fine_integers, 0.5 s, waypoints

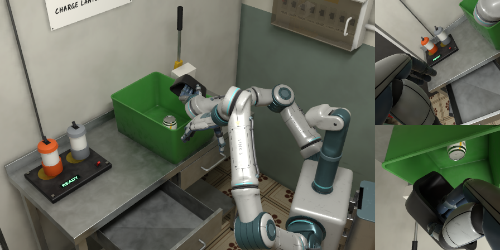R 612 -318 1244, 18 -95 24, 56 -10 -82, 0, tips 16 43 121, 22 58 122, 3 53 123, -12 53 119, -27 53 107. L 417 116 1345, 0 0 -100, -98 21 0, 93, tips 15 10 122, 21 -103 119, 4 -105 123, -13 -106 119, -28 -102 98. Camera 72 1112 2205, 30 -74 -60, -93 -37 0
61160,-31766,124354,3070,16162,-19592,0,1619,4320,12109,2231,5765,12151,347,5333,12312,-1246,5270,11941,-2743,5345,10689,41700,11608,134541,19751,-24427,-3,9310,1498,970,12202,2125,-10340,11906,402,-10492,12290,-1255,-10562,11937,-2828,-10152,9841

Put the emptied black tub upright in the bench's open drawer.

59814,-24348,124332,3629,20148,-16662,0,1056,6927,10612,1959,4128,11587,568,3442,11124,-1243,5237,11939,-2732,5334,10723,41631,11604,134563,19747,-24430,10,9310,1498,971,12202,2125,-10340,11906,402,-10492,12290,-1256,-10562,11937,-2828,-10152,9841
